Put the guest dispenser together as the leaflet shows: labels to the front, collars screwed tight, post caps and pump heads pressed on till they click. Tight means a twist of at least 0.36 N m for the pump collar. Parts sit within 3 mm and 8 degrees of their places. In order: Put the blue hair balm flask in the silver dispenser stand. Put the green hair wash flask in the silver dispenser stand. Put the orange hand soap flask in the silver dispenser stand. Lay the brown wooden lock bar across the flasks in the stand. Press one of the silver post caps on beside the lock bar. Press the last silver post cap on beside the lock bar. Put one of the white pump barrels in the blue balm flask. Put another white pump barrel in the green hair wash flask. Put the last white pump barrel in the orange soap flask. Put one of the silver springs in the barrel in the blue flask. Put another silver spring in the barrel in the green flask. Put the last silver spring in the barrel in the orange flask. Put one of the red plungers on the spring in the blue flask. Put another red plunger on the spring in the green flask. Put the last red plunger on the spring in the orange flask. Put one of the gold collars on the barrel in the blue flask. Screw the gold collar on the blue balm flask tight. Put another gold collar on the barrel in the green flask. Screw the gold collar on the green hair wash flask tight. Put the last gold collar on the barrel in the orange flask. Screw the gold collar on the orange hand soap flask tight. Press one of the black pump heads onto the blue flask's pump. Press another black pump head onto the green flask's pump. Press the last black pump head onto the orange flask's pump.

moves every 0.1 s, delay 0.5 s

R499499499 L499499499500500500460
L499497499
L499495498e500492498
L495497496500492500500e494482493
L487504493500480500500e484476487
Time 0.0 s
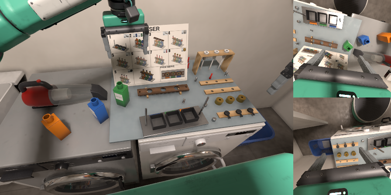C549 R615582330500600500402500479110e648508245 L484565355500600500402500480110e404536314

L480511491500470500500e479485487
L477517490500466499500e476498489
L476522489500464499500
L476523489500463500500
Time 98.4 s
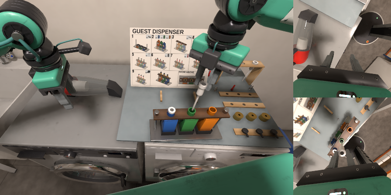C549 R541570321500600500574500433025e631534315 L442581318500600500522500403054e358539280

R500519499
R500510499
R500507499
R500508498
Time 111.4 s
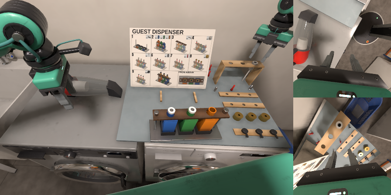C549 R624588386499600499574500433038e647550296 L442581318500600500522500403054e358539279

R501504501501500499500
R499500499
hold
hold
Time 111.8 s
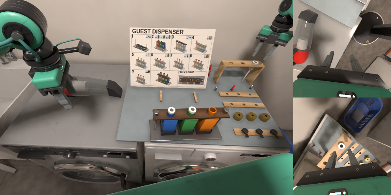C549 R637595398499600499574500433038e642549305 L442581318499600500522500403054e358539279

hold
hold
R498502499
R498507499
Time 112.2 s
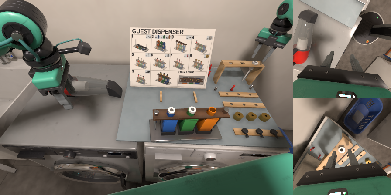C549 R638597399499600499574500433038e641550306 L442581318500600500522500403054e358539279

R498512499
R499514499501499499500
R499510499
R499504499
R499500499
hold
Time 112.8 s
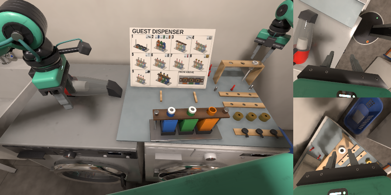C549 R637599399500600499574500433038e641550306 L442581318500600500522500403054e358539279

hold
R499499499500500500476
hold
hold
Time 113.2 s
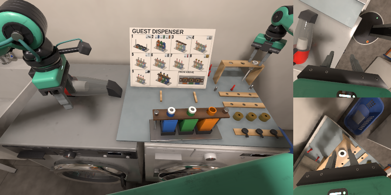C549 R637603399500600500575500433038e641552306 L442581318499600500522500403054e358539279

hold
R499497499
R499494498
R499482499
R500464499
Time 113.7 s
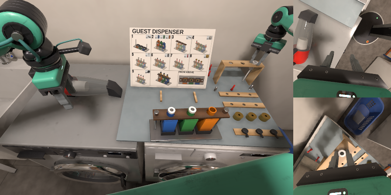C549 R637603399500600500575500433023e641552306 L442581318500600500522500403054e358539279

R499450499
R498444499e492481508
R497446497e492480507
R495451494e493482506
R485463485
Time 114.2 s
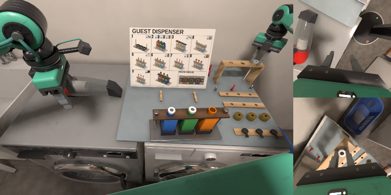C549 R637601399500600500575500433023e641551306 L442581318499600500522500403054e358539279

R472479473
R464492464
R460495460
R459496460499500502500
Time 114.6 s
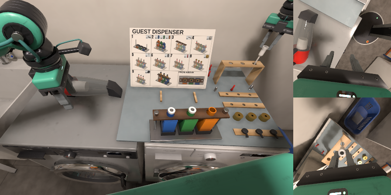C549 R637580399500600501575500434023e639545307 L442581318500600500522500403054e358539279

R459496461
R459496461e508501486
R459495461
R459495461
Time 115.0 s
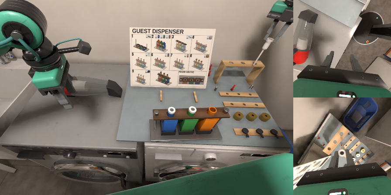C549 R627569390501600501575500433023e643543302 L442580318500600500522500403054e358539279

R460495461
R460495461
R459495460
R459495460
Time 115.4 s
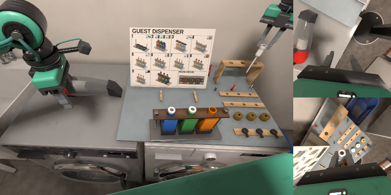C549 R611568374501600501575500433023e648545294 L442581318500600500522500403054e358539279

R459495460e497493504
R459495461499500501500
R459495461
R459495461
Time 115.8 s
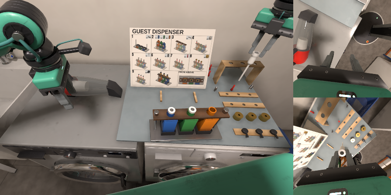C549 R595566358501600501575500433023e650546291 L442581318500600500522500403054e358539280

R460495461
R465499466
R474504474e492491511
R484506484e497494505
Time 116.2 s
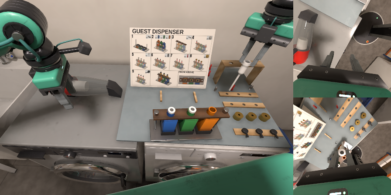C549 R579564342501600501575500433023e649544292 L442581318499600500522500403054e358539280

R493505492
R498503497
hold
hold
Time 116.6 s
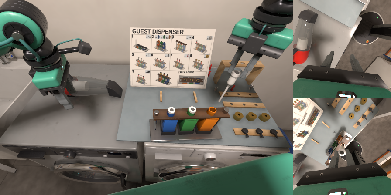C549 R563563327501600501575500433023e645540297 L442581318500600500522500403054e358539280

hold
hold
hold
R500500498
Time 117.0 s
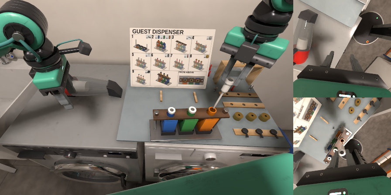C549 R559566323500600500575500433023e644538299 L442581318500600500522500403054e358539280

hold
hold
R500499499
hold
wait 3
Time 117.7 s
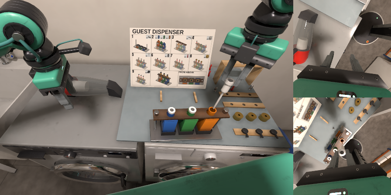C549 R560566323500600500575500433023e645539298 L442581318500600500522500403054e358539280

hold
R499505498
R499513497
R500521497
R500526498
R500530498
R499532498
R500531498
R500527498
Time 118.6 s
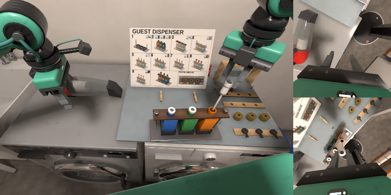C549 R559569323500600500575500433023e645540298 L442581318500600500522500403054e358539280

R500518498
R499510499
R499507499
R499508499
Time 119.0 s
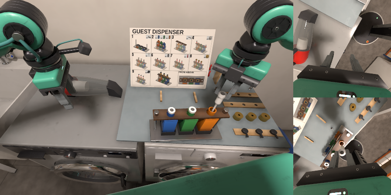C549 R559581322500600500575500433023e647544297 L442581318500600500522500403054e358539280

R500511498
R500512498
R500512498
R500512499
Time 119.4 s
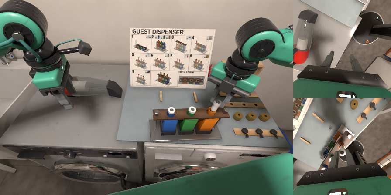C549 R559590322500600500575500433023e647548296 L442581318500600500522500403054e358539280

R499511499e501500500
R499508499
R500503498
hold
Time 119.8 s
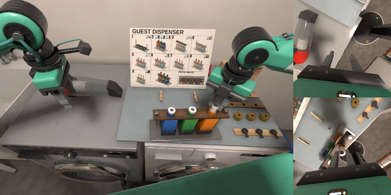C549 R559595322500600500575500433023e648549295 L442581318500600500522500403054e358539280

hold
hold
R500502499499500500514
R500502498499500500513
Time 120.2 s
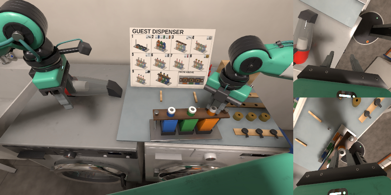C549 R559599323500600501575500433023e648549295 L442581318500600500522500403054e358539280

hold
hold
R499497499
R499494499
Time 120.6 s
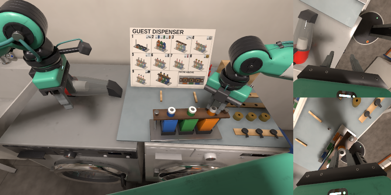C549 R559599322500600501575501433025e648549295 L442581318500600500522500403054e358539280

R500489507
R502483521
R505488535
R507501545
R507518544
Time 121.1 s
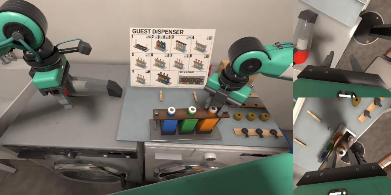C549 R559599322500600500575500433036e648550295 L442581318500600500522500403054e358539280

R506534535e495506510
R504545521e497509507
R502551508e498512505
R500549500e497512505
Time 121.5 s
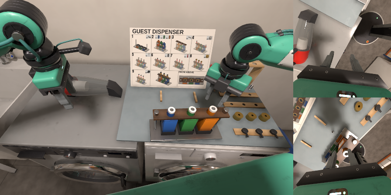C549 R560594331500600500575500433036e647548297 L442581318500600500522500403054e358539280

R500540498
R500526499
R500513499
R499504498
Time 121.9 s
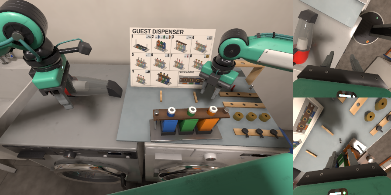C549 R563607346500600499574500433036e644551301 L442581318500600500522500403054e358539279

R499501498
hold
hold
hold
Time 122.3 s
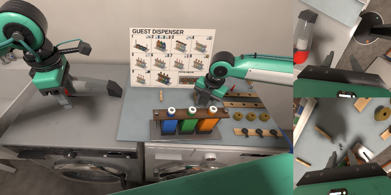C549 R563624346500600499574500433036e644555302 L442581318500600500522500403054e358539279

hold
R499503499500500500490
R497508500
R497513500
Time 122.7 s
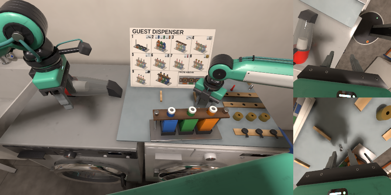C549 R563626346500600500574500433036e644556303 L442581318500600500522500403054e358539280

R498516500
R499512499
R499506499
hold
hold
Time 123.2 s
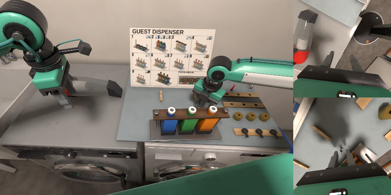C549 R562628347500600500574500433026e643557303 L442581318500600500522500403054e358539280

hold
R500499499501500500474
hold
hold
